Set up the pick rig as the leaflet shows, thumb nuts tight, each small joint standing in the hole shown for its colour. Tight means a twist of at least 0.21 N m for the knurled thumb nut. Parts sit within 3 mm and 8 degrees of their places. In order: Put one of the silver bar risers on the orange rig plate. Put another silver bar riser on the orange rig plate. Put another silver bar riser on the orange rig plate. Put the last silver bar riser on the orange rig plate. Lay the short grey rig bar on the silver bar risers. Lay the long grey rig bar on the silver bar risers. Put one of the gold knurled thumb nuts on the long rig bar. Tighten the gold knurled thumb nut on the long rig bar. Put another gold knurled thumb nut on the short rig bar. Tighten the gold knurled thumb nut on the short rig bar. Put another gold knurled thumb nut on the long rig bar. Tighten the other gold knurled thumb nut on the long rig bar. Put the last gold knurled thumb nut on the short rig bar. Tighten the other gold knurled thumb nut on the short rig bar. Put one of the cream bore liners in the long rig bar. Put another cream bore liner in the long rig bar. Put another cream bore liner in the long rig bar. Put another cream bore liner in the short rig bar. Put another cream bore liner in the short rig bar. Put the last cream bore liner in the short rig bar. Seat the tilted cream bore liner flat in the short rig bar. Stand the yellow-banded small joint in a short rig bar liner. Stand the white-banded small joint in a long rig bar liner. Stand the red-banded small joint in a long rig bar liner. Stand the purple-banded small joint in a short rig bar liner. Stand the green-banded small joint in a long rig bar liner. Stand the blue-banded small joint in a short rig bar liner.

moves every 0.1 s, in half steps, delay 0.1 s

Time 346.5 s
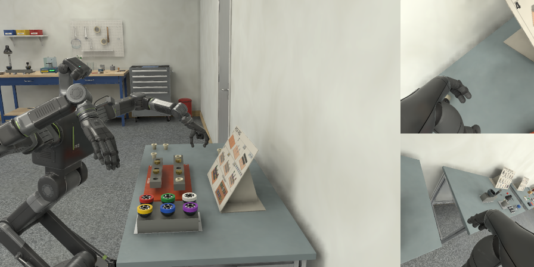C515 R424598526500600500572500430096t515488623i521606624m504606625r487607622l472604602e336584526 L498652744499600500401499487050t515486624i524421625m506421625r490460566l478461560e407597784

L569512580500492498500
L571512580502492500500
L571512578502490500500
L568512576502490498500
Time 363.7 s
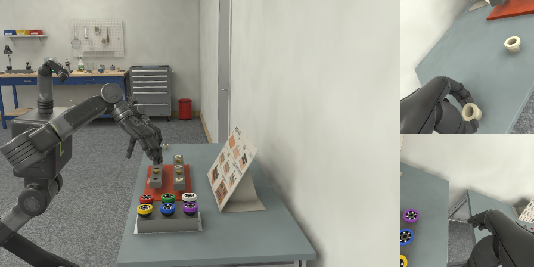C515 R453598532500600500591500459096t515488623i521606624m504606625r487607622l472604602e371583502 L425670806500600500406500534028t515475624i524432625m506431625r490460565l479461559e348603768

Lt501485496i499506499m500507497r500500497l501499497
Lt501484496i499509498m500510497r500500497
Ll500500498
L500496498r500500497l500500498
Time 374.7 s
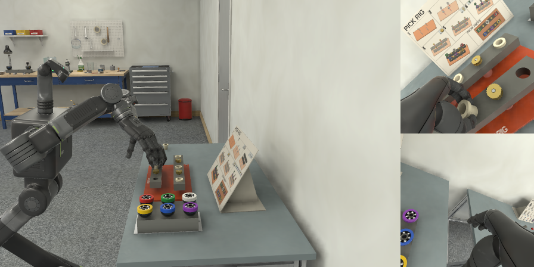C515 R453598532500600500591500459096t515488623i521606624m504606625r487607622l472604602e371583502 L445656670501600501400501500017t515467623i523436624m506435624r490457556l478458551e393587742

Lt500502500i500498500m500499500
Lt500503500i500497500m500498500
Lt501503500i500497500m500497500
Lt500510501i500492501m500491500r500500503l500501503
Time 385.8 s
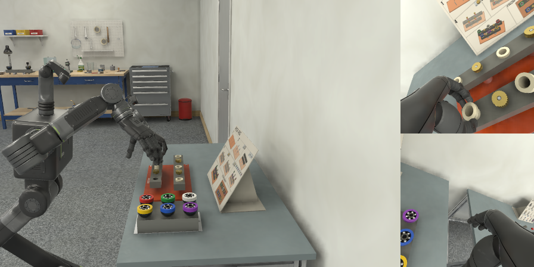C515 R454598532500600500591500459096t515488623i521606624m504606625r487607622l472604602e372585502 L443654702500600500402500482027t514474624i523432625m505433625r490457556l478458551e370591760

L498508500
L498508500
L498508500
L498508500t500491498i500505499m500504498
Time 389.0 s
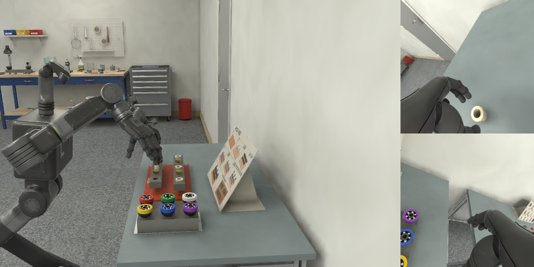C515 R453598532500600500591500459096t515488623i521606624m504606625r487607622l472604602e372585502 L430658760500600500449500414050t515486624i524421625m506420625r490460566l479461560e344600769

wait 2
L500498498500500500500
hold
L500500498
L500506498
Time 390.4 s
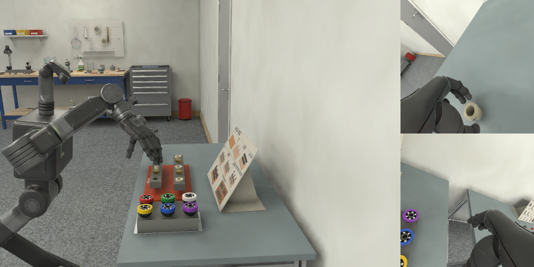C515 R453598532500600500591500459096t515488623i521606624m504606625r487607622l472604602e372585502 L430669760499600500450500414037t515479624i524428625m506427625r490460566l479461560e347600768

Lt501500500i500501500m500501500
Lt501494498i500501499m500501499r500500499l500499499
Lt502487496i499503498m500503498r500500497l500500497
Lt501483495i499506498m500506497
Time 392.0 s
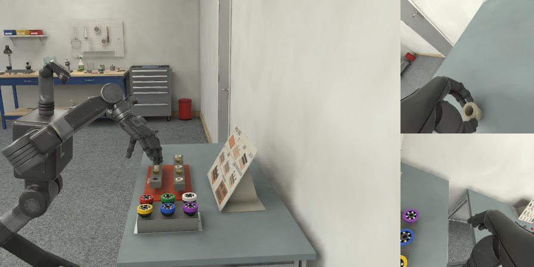C515 R453598532500600500591500459096t515488623i521606624m504606625r487607622l472604602e372585502 L430669760500600500450500414026t515474624i524433625m506432625r490460557l479459551e346600768

L501438494500508500500
L502418481500514500500
L504408467500518500500
L507414442500520500500
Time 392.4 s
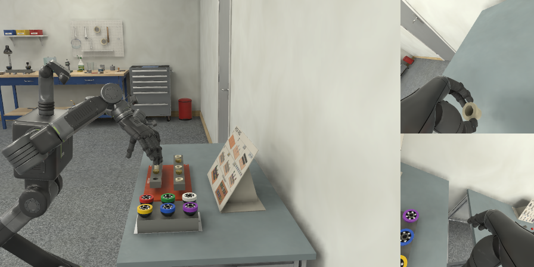C515 R453598532500600500591500459096t515488623i521606624m504606625r487607622l472604602e372585502 L431658758500600500445500416026t515474624i524433625m506432625r490458556l478458551e344600769

L511430420500522500500
L513454404500522500500e544468487
L514474395500522502500e552460486
L515488389500522500500
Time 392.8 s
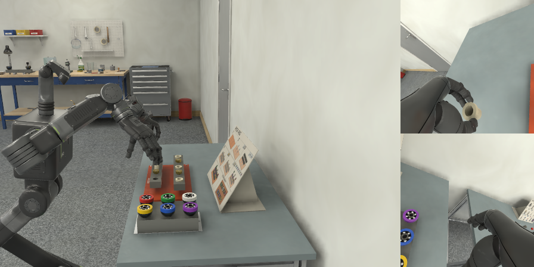C515 R453598532500600500591500459096t515488623i521606624m504606625r487607622l472604602e372585502 L433643743501600500433500426026t515474624i524433625m506432625r490458556l478458551e349595768

L515496389500522500500
L515498389498522500500
L515498391498520500500
L515498391498522500500e573470459
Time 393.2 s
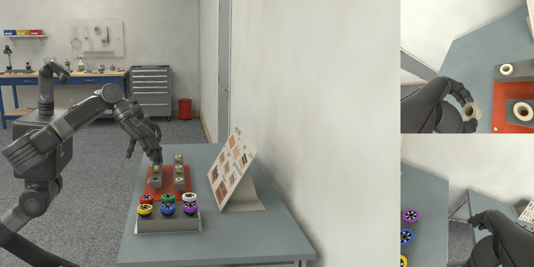C515 R453598532500600500591500459096t515488623i521606624m504606625r487607622l472604602e372585502 L436642720500600500422500437026t515474624i524433625m506432625r490458556l478458551e362589763

L513500389500522500500e575472455
L513498391500522500500e575476446
L513498391498522500500e572476441
L515498391498522498500
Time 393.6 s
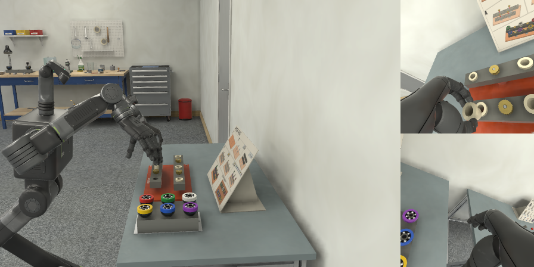C515 R454598532500600500591500459096t515488623i521606624m504606625r487607622l472604602e372585502 L439642697500600501413500450026t515474624i524433625m506432625r490458556l478458551e378583753

L513496391500522498500
L513498391500520500500
L513498391498520500500e560488423
L513498393498522500500e552486422
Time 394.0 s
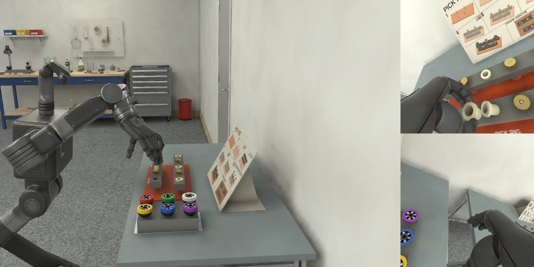C515 R454599532500600500591500459096t515488623i521606624m504606625r487607622l472604602e372585502 L443642671500600501406500465026t515474624i524433625m506432625r490458556l478458551e396579735

L513498393500522498500
L512498396500522498500
L512500398498522498500
L510514416498518500500e530508437
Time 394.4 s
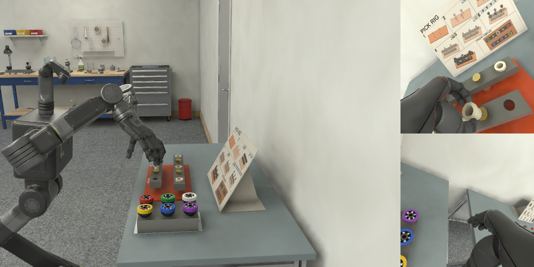C515 R454599532500600500591500459096t515488623i521606624m504606625r487607622l472604602e372585502 L446642651500600501402500479026t515474624i524433625m506432625r490458556l478458551e404578722

L506530440498514500500
L502532469500510498500
L500524490500506498500
L498512500
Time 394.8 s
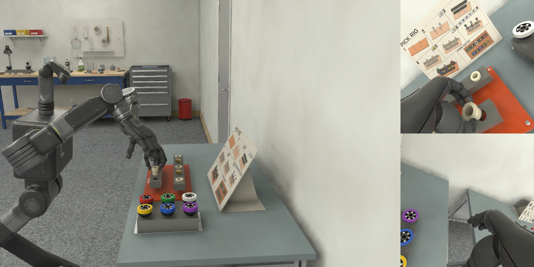C515 R454599532500600500591500459096t515488623i521606624m504606625r487607622l472604602e372585502 L448647637500600500401500489026t515474624i524433625m506432625r490458556l478458551e409581712

L498504502498502500500
hold
hold
hold
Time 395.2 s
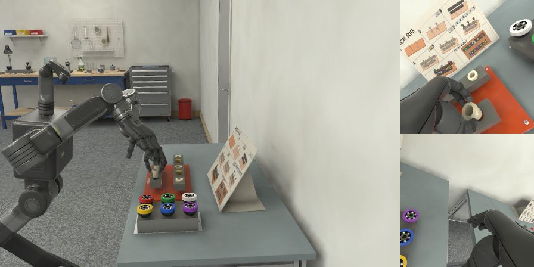C515 R454598532500600500591500459096t515488623i521606624m504606625r487607622l472604602e372584502 L448649637500600500400500491026t515474624i524433625m506432625r490458556l478458551e409583712

hold
hold
L497498505
hold
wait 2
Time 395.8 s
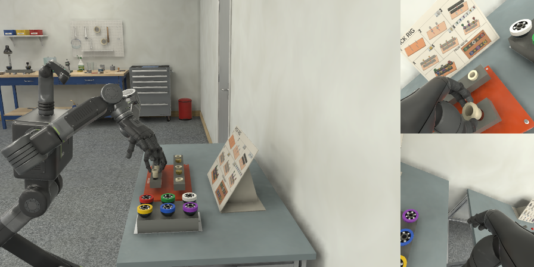C515 R454599532500600500591500459096t515488623i521606624m504606625r487607622l472604602e372585502 L448649638500600500400500491026t515474624i524433625m506432625r490458556l478458551e409583712

hold
L498504500502500498500
L498508500
L498510500
L498508502
L498508502
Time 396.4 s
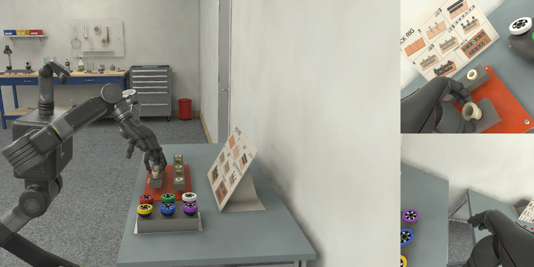C515 R454599532500600500591500459096t515488623i521606624m504606625r487607622l472604602e372585502 L448651637501600500400501491026t515474624i524433625m506432625r490458556l478458551e409583712

L498506502
L498506502
L498508502
L498510500
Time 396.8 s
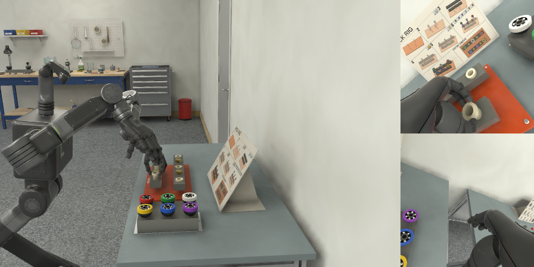C515 R453599532500600500591500459096t515488623i521606624m504606625r487607622l472604602e372585502 L448653638501600500400501491026t515474624i524433625m506432625r490458556l478458551e410585712

L498508500
L498508502
L498508502
L498508502
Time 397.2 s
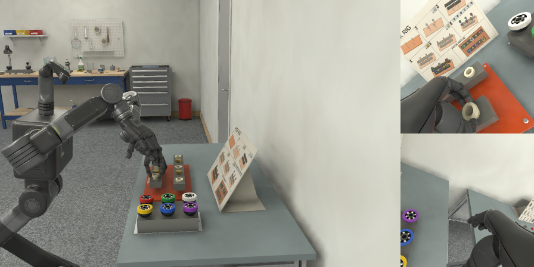C515 R454599532500600500591500459096t515488623i521606624m504606625r487607622l472604602e372585502 L448655638501600500400501491026t515474624i524433625m506432625r490458556l478458551e410586711

L498506500t501491498i499504499m500504498
L498504502t500499500i500501500m500501500
L498502502t500501500i500499500m500499500
Lt500501500i500498500m500498500
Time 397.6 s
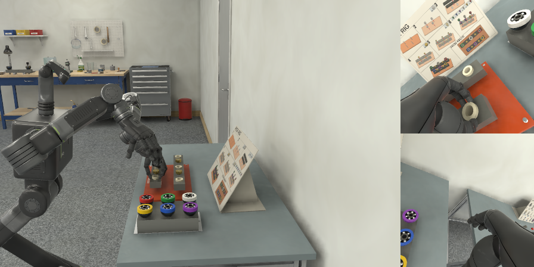C515 R454599532500600500591500459096t515488623i521606624m504606625r487607622l472604602e372585502 L448657637501600500400501491028t515475624i524432625m506432625r490458556l478458551e410587711

Lt500501500i500497500m500498500
Lt500502500i500497500m500497500
Lt500506500i500494500m500495500r500501502l500501501
Li500493500m500495500r500502506l500502505
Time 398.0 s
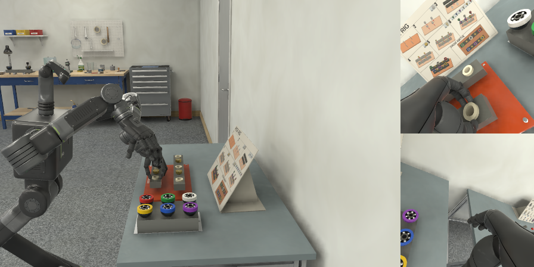C515 R454599532500600500591500459096t515488623i521606624m504606625r487607622l472604602e372585502 L448657638501600500400501491032t514477624i524430625m506430625r490458556l478458551e410587711

Li500496500l500501504
L498494502t501503500i500497500m500496500l500501503
L496484503t501504500i500497500m500495500r500500502l501501504e497484496
L496472511498500500500r500500502l501501504
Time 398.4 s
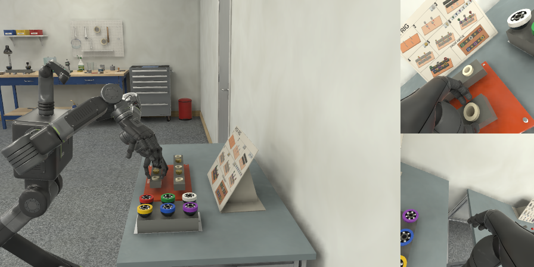C515 R454599532500600500591500459096t515488623i521606624m504606625r487607622l472604602e372585502 L448656638501600500400501491044t515483624i524423625m506424625r490460562l478460555e410586711

L497460525492502500500r500500502l501500504
L497458545484502499500t500501500r500500502
L496464564474506501500r500500502l500500501
L494476575465508501500r500500502
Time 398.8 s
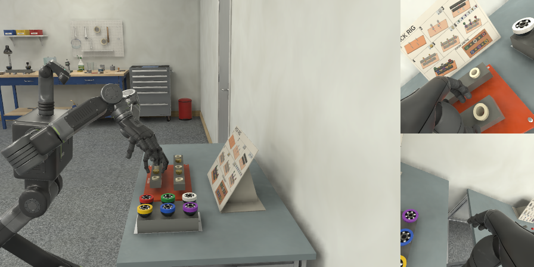C515 R454599532500600501591500459096t515488623i521606624m504606625r487607622l472604602e372585502 L448650642501600495400501492050t515485624i524421625m506420625r490460564l479461559e407584719

L494486581461508500500e424532621
L494492581461508500500
L495494578461508500500
L495496578462508502500
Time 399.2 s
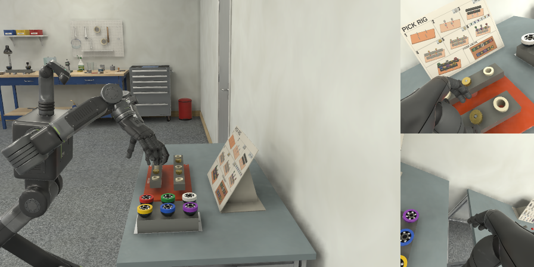C515 R453598532500600500591500459096t515488623i521606624m504606625r487607622l472604602e372585502 L447646659500594466400499499050t515485624i524421625m506420625r490460566l479461560e387592749

L496496580462508502500
L497498576465506501500
L497502566471504500500
L495506548479504498500e448512527
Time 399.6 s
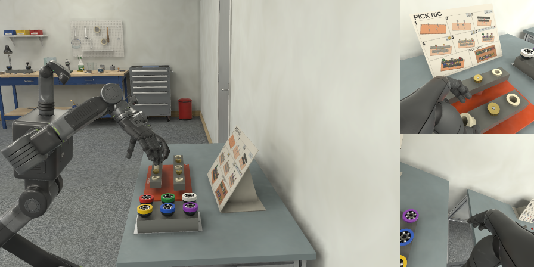C515 R453598532500600500591500459096t515488623i521606624m504606625r487607622l472604602e372585502 L446646672497584446400499504050t515485624i524421625m506420625r490460566l479461560e372598760

L498510529
L496512513
hold
hold
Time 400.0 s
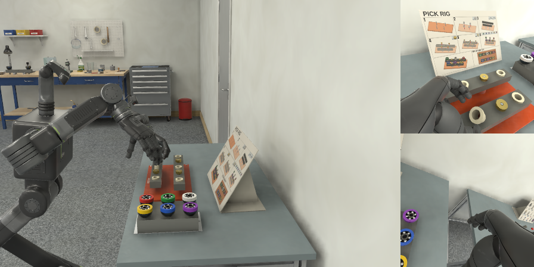C515 R453598532500600500591500459096t515488623i521606624m504606625r487607622l472604602e372585502 L446647678497578438400500505050t515485624i524421625m506420625r490460566l479461560e365600763

hold
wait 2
L500498498
L500498498498500500500
hold
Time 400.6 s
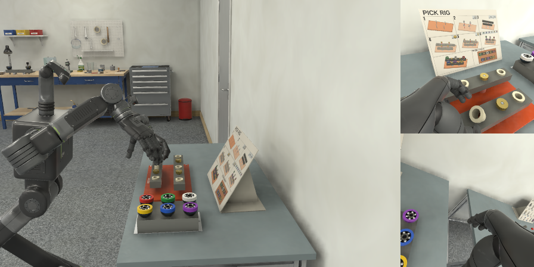C515 R453598532500600500591500459096t515488623i521606624m504606625r487607622l472604602e372585502 L446648678497579438400500505050t515485624i524421625m506420625r490460566l479461560e365600763

hold
L498498500502498500500
L498500498
L495502497506496501500
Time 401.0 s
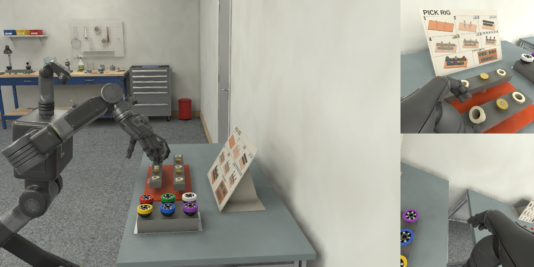C515 R453598532500600500591500459096t515488623i521606624m504606625r487607622l472604602e372585502 L446648678497579438400500505050t515485624i524421625m506420625r490460566l479461560e366600763

L495504495508492500500
L494504491510490500500
L496504491512488500500
L496506491512490500500
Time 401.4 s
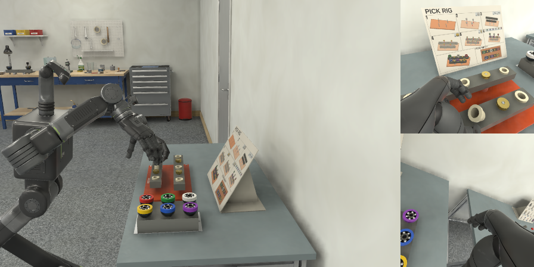C515 R453598532500600500591500459096t515488623i521606624m504606625r487607622l472604602e372585502 L445649677501583444400499498050t515485624i524421625m506420625r490460566l479461560e368600762

L498506492510490498500
L498510492506494499500
L498512490
L498514490
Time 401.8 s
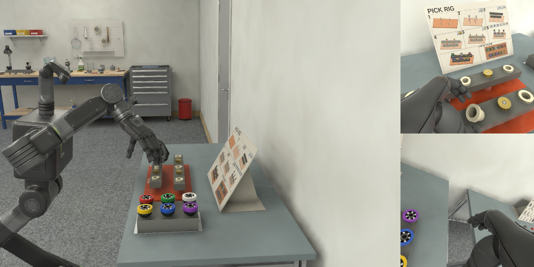C515 R453598532500600500591500459096t515488623i521606624m504606625r487607622l472604602e372585502 L445651675504585448400500493050t515485624i524421625m506420625r490460566l479461560e370600761

L499510494
L498504498
hold
L498498500
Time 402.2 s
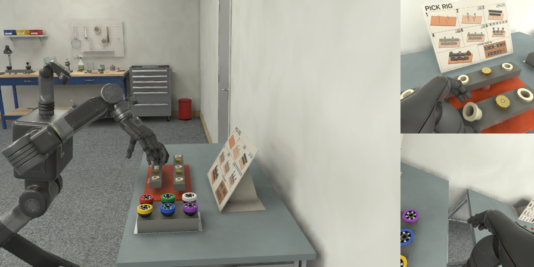C515 R454599532500600500591500459096t515488623i521606624m504606625r487607622l472604602e372585502 L445653674504585448400500493050t515485624i524421625m506420625r490460566l479461560e372601760

Lt500497500i500502500m500502500
Lt500492500i500508500m500508500
Lt500488500i500512500m500512500
Lt500489500i500511500m500512500
Lt500490500i500510500m500511500
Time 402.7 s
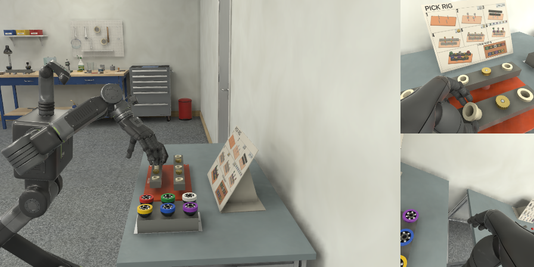C515 R454598532500600500591500459096t515488623i521606624m504606625r487607622l472604602e372585502 L445653674504585448400500493030t515476625i524431625m506431625r490460566l479461560e372601760

Lt500498499i499500500m500500499
Lt501491497i499502499m500502498r500500498l500500498
Lt501484495i498504498m500504497r500500497l501500497
Li499507498m500506498
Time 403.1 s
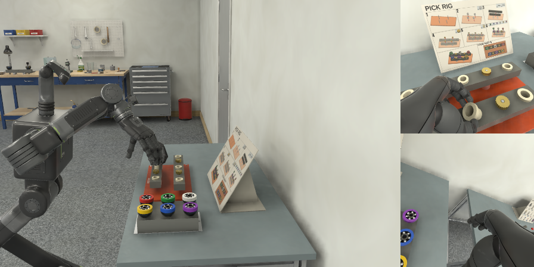C515 R454599532500600500591500459096t515488623i521606624m504606625r487607622l472604602e372585502 L445653674504585448400500493028t515474624i524431625m506431625r490460565l479461559e372601760

Lt501485496i499509498m500509497r500500497l501499497
Lr500500497
Ll500500498
Lm500508498r500500497l500500498
hold
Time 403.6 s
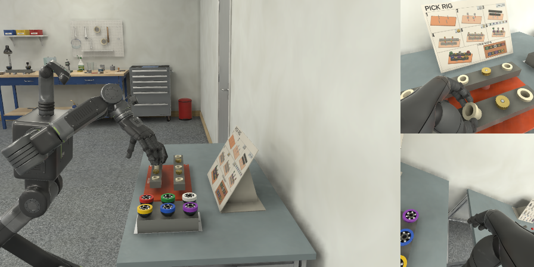C515 R454598532500600500591500459096t515488623i521606624m504606625r487607622l472604602e372585502 L445653674503585448400500493027t515474624i524432625m506432625r490460560l479460554e372601760

Lr500499497l500499498
hold
hold
L498496500r499499499l500499498
L498490500
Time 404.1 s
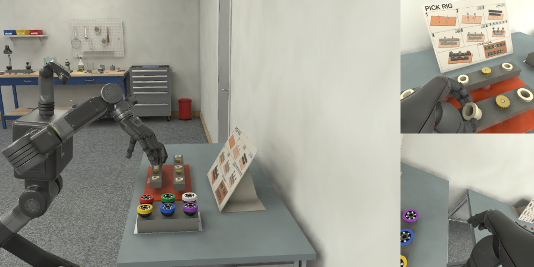C515 R454598532500600500591500459096t515488623i521606624m504606625r487607622l472604602e372585502 L445653674503585448400500493027t515474624i524432625m507432625r491459558l479459552e372601760

L498484500
L498480500502498500500r500499499
L498484500506498501500
L498490498508500500500
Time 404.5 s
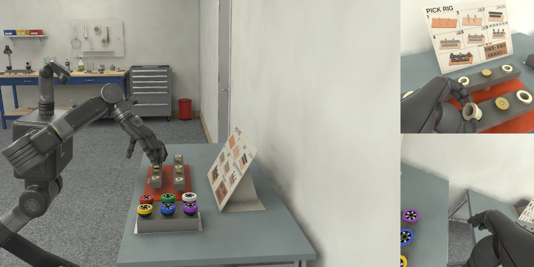C515 R453598532500600500591500459096t515488623i521606624m504606625r487607622l472604602e372585502 L445650674504586450400500492027t515474624i524432625m507432625r490458556l478459551e372600760

L499494496513502502500
L499494496516500501500e522480486
L499494494520500500500
L498494492523500502500
